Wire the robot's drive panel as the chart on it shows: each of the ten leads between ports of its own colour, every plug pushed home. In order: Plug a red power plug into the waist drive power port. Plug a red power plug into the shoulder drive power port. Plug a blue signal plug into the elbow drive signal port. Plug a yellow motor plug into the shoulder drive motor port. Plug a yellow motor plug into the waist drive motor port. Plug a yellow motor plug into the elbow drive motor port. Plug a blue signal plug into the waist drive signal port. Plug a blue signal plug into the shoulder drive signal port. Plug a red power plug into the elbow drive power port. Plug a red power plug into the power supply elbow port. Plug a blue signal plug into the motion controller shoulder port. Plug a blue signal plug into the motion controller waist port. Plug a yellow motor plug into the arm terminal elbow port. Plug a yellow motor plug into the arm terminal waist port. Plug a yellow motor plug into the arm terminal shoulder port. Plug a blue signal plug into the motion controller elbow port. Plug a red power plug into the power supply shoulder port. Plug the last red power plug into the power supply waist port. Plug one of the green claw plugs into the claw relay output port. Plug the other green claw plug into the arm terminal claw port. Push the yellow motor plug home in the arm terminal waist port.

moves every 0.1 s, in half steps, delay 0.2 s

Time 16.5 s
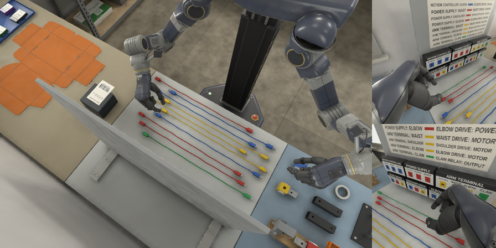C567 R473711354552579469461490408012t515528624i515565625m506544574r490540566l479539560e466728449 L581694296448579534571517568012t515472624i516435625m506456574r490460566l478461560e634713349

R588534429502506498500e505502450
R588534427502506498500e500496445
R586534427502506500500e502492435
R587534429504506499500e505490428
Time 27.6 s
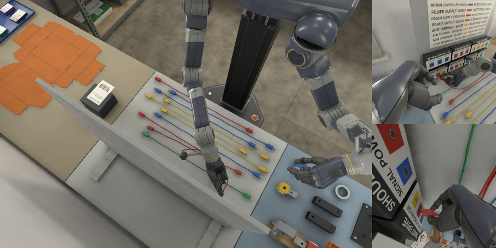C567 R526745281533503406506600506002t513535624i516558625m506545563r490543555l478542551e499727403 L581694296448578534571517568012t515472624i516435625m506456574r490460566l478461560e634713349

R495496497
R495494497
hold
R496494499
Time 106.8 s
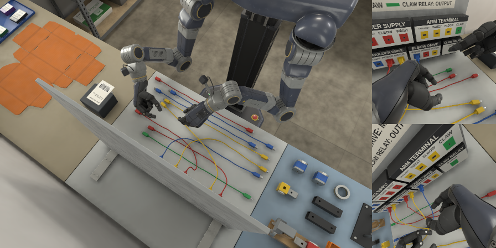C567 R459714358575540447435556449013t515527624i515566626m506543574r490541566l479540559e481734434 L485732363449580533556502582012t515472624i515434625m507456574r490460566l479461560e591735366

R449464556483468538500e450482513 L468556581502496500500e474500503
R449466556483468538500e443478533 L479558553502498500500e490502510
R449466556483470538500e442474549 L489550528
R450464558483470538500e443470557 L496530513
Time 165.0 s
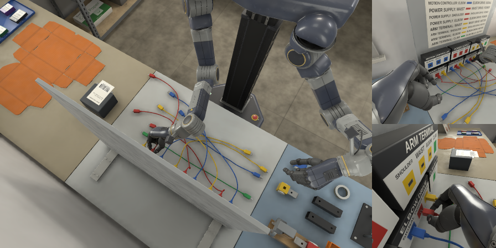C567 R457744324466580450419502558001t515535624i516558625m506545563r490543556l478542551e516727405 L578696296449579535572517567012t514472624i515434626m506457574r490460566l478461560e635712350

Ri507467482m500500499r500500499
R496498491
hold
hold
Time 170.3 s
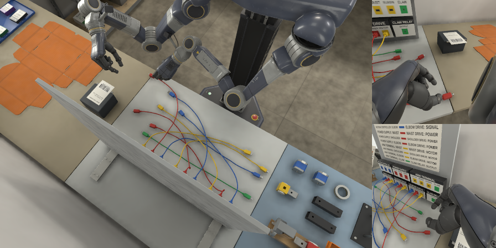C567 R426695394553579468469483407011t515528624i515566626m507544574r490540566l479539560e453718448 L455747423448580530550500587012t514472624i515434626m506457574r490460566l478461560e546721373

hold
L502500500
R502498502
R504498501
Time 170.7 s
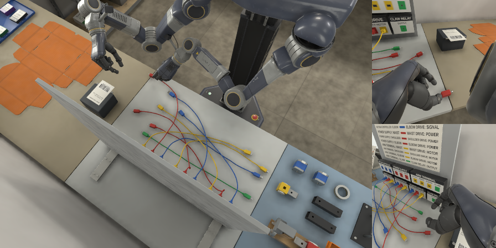C567 R426695394553578468469483406011t515528624i515566626m507544574r490540566l479539560e453718448 L455748423448580530550500587012t514472624i515434626m506457574r490460566l478461560e546721374

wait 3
R504498499 L495516505
L488532510
L486534511
L487530508
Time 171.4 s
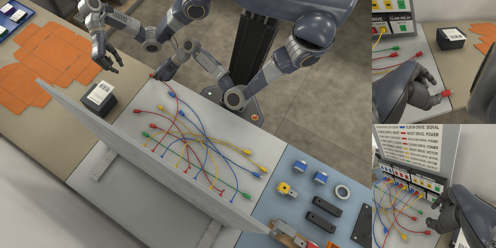C567 R426695394553579468469483406011t515528624i515566626m507544574r490540566l479539560e453718448 L453752424448580530550500587012t514472624i515434626m506457574r490460566l478461560e546721375

L491524506
L495518505
L497512505
L496510503
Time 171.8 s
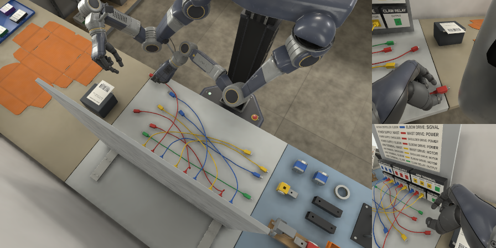C567 R426695394553579468469483406011t515528624i515566626m507544574r490540566l479539560e453718448 L451758425448580530550500587012t514472624i515434626m506457574r490460566l478461560e545720377

hold
hold
Lt501496500i501505500
Lt501495500i501506500
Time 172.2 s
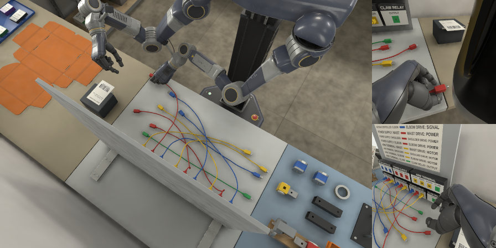C567 R426695394553579468469483406011t515528624i515566626m507544574r490540566l479539560e453718448 L450760426448580530550500587012t515472624i515434626m506457574r490460566l478461560e545720378

Lt500495500i500506500
Lt500496500i500506500
Lt500496500i501506500
Lt500497499i501505498
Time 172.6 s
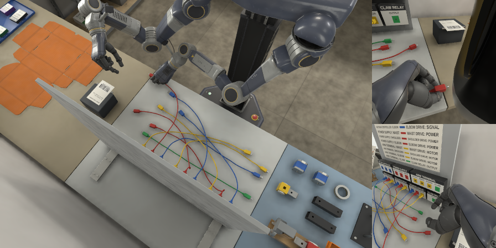C567 R426695394553579468469483406011t515528624i515566626m507544574r490540566l479539560e453718448 L450760426448580530550500587004t515467625i515440626m506457574r490460566l478461560e545720378

Lt501491497i502510496m500500498r500500498l501499498
Lt502484494i503516493m500500497r500500497
L502498502t502482494i503516494m500500497l501499497
L502492502i502517494m500500497r500500497
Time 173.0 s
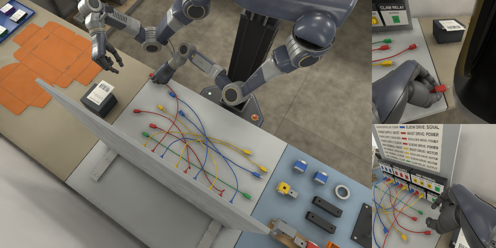C567 R426695394553578468469483406011t515528624i515566626m507544574r490540566l479539560e453718448 L450760426448580530550500587002t515466624i517442625m506456573r490460564l479461558e545720378

L502484502m500500497r500500497l501500498
L502472500m500500497l500500498
L502464500m500500497r500500497l500500498e489488494
L502476500
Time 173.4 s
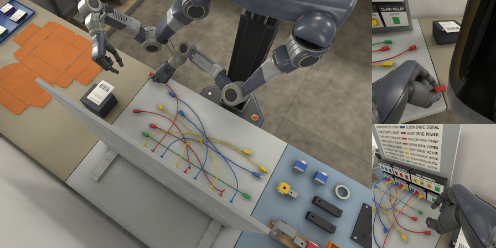C567 R426695394553578468469483406011t515528624i515566626m507544574r490540566l479539560e453718448 L450756426448580530550500587002t515466624i516443626m506456569r490460561l479460556e544720378

L502492500m500500497r500499497l500499498
hold
Lm500500497r500499498l500499498
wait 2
L504498499m500499498r500499499l500499499
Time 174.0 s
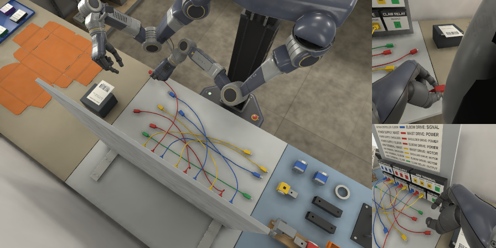C567 R426695394553578468469483406011t515528624i515566626m507544574r490540566l479539560e453718448 L450753426448580530550500587002t515466624i516443626m507456564r490459557l478459552e543719377

hold
L504498499
Lt503483494r500499499
hold
hold
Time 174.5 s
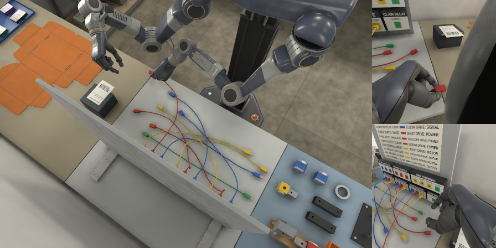C567 R426695394553579468469483406011t515528624i515566626m507544574r490540566l479539560e453718448 L450753426448580530550500587002t515466624i516443626m507455562r490458556l478458551e543719377

L507466482500492500500
L511434459500482500500
L514428430500474500500
L519434405500468500500
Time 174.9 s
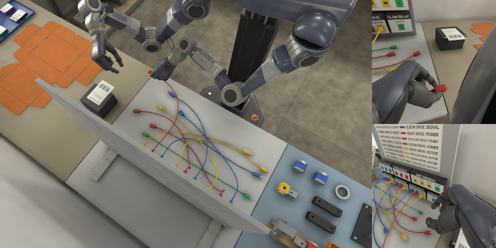C567 R426695394553578468469483406011t515528624i515566626m507544574r490540566l479539560e453718448 L451746421446580527544500590002t516466624i516443626m507455562r490457556l478458551e543718375

L521440392500466500500e504494465
L522446388500466500500
L522448388498466500500
L520446390498464498500
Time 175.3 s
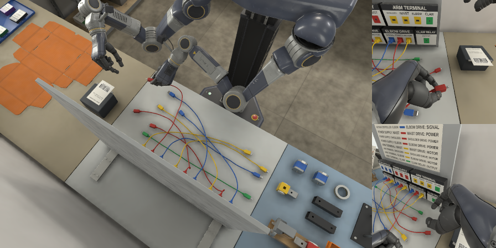C567 R426695394553578468469483406011t515528624i515566626m507544574r490540566l479539560e453718448 L455733398441580513521499598002t516466624i516443626m507455562r490457556l478458551e545718368

L520444390500464500500
L520446388500466500500e496480466
L524450388500464500500e495478464
L531454391498462500500e496480470
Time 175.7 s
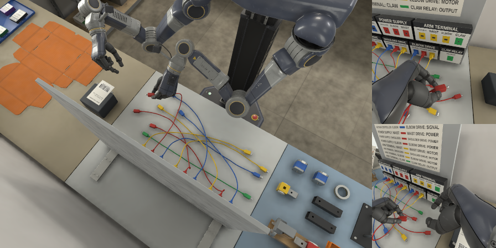C567 R426695394553578468469483406011t515528624i515566626m507544574r490540566l479539560e453718448 L459721373440580497494500600002t516466624i516443626m507455562r490457556l478458551e545715362

L545468394498456500500e503488475
L557482402500452500500e511508496
L558492418500456500500e514536540
L557502433500460500500e512544567
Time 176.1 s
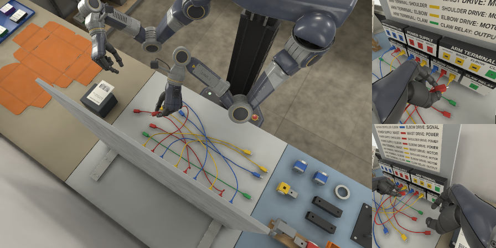C567 R426695394553579468469483406011t515528624i515566626m507544574r490540566l479539560e453718448 L468714348444580478462499593002t516466624i516442626m507455562r490457556l478458551e546714357

L557508436498460498500e510536563
L566508427498454498500e505522550
L567510414498450500500e501512536
L552512409498456500500e491500526
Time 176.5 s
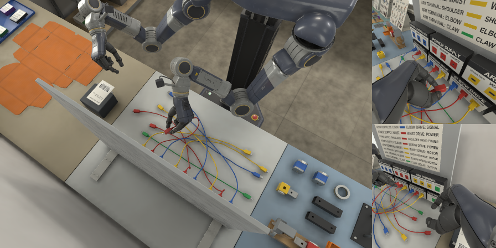C567 R426695394553578468469483406011t515528624i515566626m507544574r490540566l479539560e453718448 L482714332454580461435499576002t516466624i516442626m507455562r490457556l478458551e549721369

L531512415498466498500e481490520
L508512433498478498500e477484510
L493512452498490500500e482484499
L488508468
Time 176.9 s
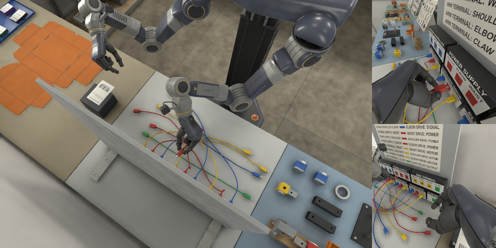C567 R426695394553579468469483406011t515528624i515566626m507544574r490540566l479539560e453718448 L490717313467580451417500556002t516466624i516442626m507455562r490457556l478458551e546720373

L490504477t501483494i503517493
L496502489500500500500
hold
hold
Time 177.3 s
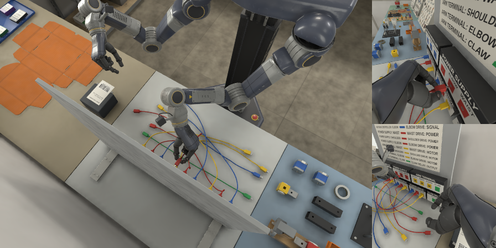C567 R426695394553579468469483406011t515528624i515566626m507544574r490540566l479539560e453718448 L487719307467580450416500555002t516466624i516443626m507455562r490457556l478458551e544718372

L502498502
L500498500498498500500
L500498498
L500496498498496498500
L499496496
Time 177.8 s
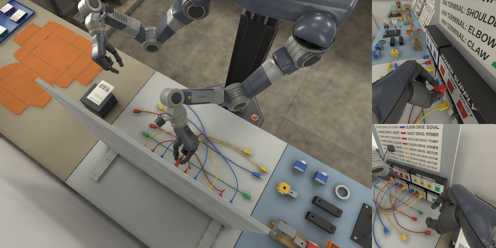C567 R426695394553579468469483406011t515528624i515566626m507544574r490540566l479539560e453718448 L487719307468580449416501554002t515466624i516443626m507455562r490457556l478458551e543718372

L499498496
L499498496
L497498494
L497498494500500500500
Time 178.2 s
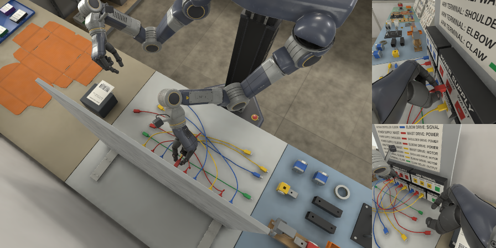C567 R426695394553579468469483406011t515528624i515566626m507544574r490540566l479539560e453718448 L486719306470580448415502553002t515466624i516442626m507455562r490457556l478458551e542716372

hold
hold
L495500495t503481493i504521491m500500501
L493500493t504470487i506531484
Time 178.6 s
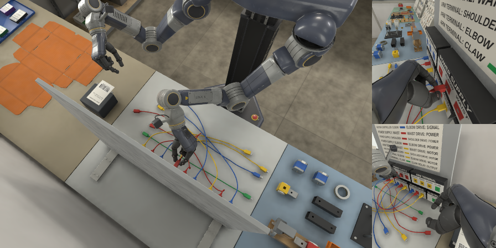C567 R426695394553579468469483406011t515528624i515566626m507544574r490540566l479539560e453718448 L486718306470580448415502552002t514465624i516442626m507455562r490457556l478458551e542716371

L493500493t505468485i507533482
L492500491t506468484i507534481
L493500493m500500499
Lt506469485
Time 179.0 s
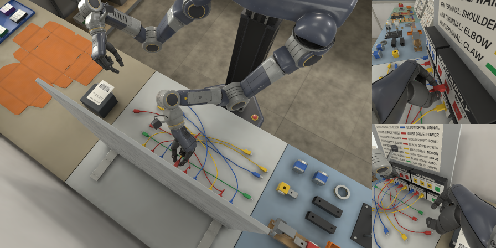C567 R426695394553579468469483406011t515528624i515566626m507544574r490540566l479539560e453718448 L485719305470580448415502552000t514464624i516442626m507455563r490457556l478458551e541715371

hold
hold
L492500491
L488502488
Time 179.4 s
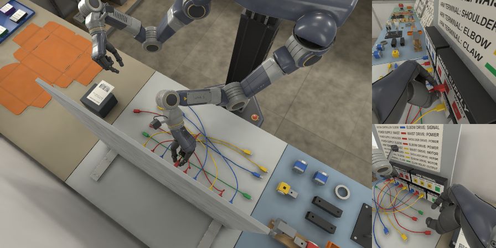C567 R426695394553579468469483406011t515528624i515566626m507544574r490540566l479539560e453718448 L485719305471580448415502552000t514464623i516442626m507455562r490457556l478458551e541715371

L485502484
L485502484
L488500490t505469485
hold
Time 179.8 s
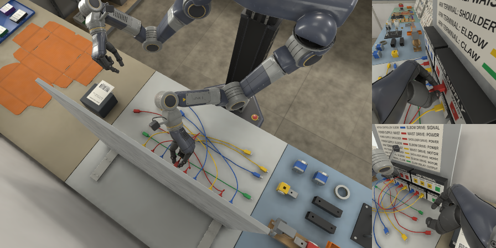C567 R426695394553579468469483406011t515528624i515566626m507544574r490540566l479539560e453718448 L484719304471580448414502552000t513463623i516441626m507455562r490457556l478458551e540714370

hold
L497500494
L502500498t505476490i506528487
L504500499t501491497i501510497
L506498499t499500500i500499500
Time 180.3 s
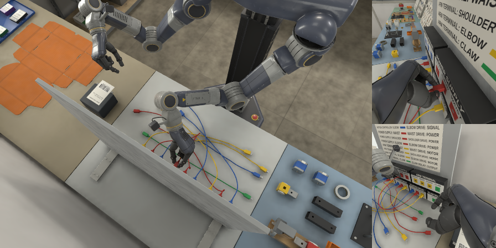C567 R426695394553579468469483406011t515528624i515566626m507544574r490540566l479539560e453718448 L484719304470580448415502552000t513463623i516441626m507455562r490457556l478458551e541714370

Lt500502500i500498500
Lt500502500i500497500
L505498503t500503500i499496500
L507492507t501506500i499494500m500501505r500500503l501502502
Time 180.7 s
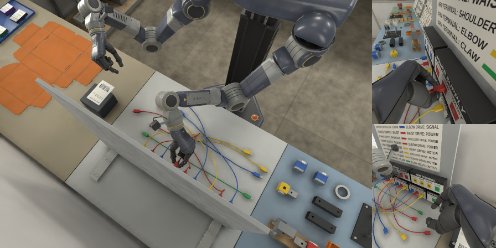C567 R426695394553578468469483406011t515528624i515566626m507544574r490540566l479539560e453718448 L484718304470580448415502553004t513466624i515439626m507455562r490457556l478458551e541715370

L513480516t502506500i500496499m500501504r500501504l500501503
L517466525t502503500m500501508r500502507l501502505
L526446542500502500500m499500505r500501504l500501503e491500528
L531436557500506500500i500501500m500500503r500500504e487502551
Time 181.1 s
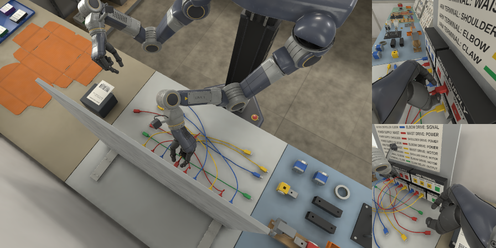C567 R426695394553579468469483406011t515528624i515566626m507544574r490540566l479539560e453718448 L486716306470580448415502553012t514472624i515434625m507456566r490458559l478459554e541715371

L526452575500520500500m500500502r500500502l500500502e501514569
L518478586500534500500m500500502r500500502e521528580
L510506586500544500500t500500501r500500502e541538576
L500528579500548500500m500500502l500500502e555542553
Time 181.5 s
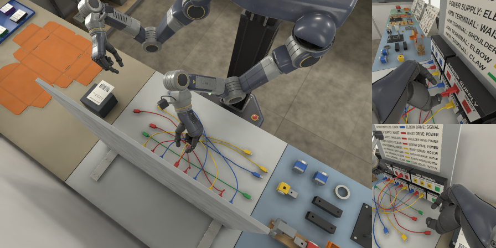C567 R426695394553578468469483406011t515528624i515566626m507544574r490540566l479539560e453718448 L491705321463580452422501562012t515472624i515434625m507457571r490459564l478461557e542719386

L495536574500550500500m500500502r500501501e562544529
L493538572500550500500e566540514
L492538575500550500500l501500501
L492536577502550500500
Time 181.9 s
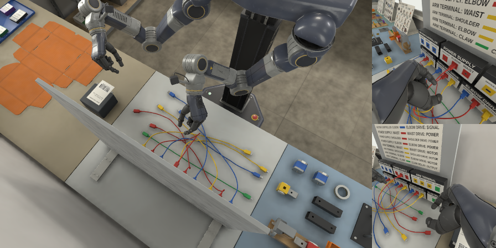C567 R426695394553578468469483406011t515528624i515566626m507544574r490540566l479539560e453718448 L490711339448580469450501586012t515472625i515434625m507457574r490460566l478461559e556729394

L494536576502550500500
L494534568500548500500
L497522541500530500500
L501506514
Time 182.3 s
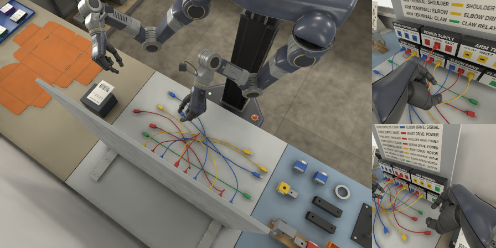C567 R426695394553578468469483406011t515528624i515566626m507544574r490540566l479539560e453718448 L487719356441580491486501599012t515472625i515434625m507457574r490460566l479461560e571735394

hold
hold
hold
Le497500486
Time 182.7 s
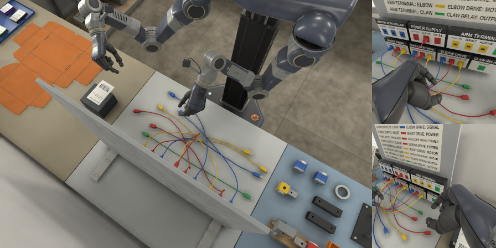C567 R426695394553578468469483406011t515528624i515566626m507544574r490540566l479539560e453718448 L487721360440580496495501600012t515472625i515434625m507457574r490460566l479461560e572735393

L502498500e496500470
L502500500e497500464
Le497500464
Le497498464
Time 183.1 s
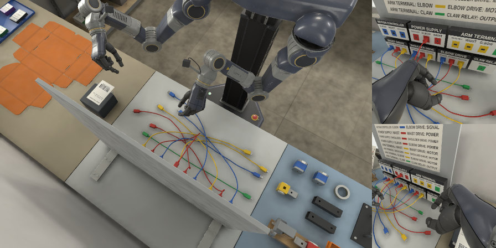C567 R426695394553579468469483406011t515528624i515566626m507544574r490540566l479539560e453718448 L487721360440580496494501600012t515472625i515434625m507457574r490460566l479461560e572736388

Le495496464
Le495496464
Le495494462
Le494492458
